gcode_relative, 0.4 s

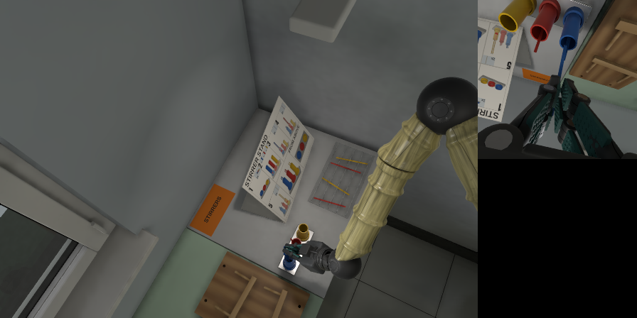R 661 -220 233, 67 1 -74, -3 100 -1, 5. Base. Camera 528 32 1467, 33 -34 -88, -86 -49 -13

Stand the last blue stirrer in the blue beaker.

G91 G1 X-2.1 Y-1.9 Z-45.7 A0.0 B0.0 C0.0 S0.0
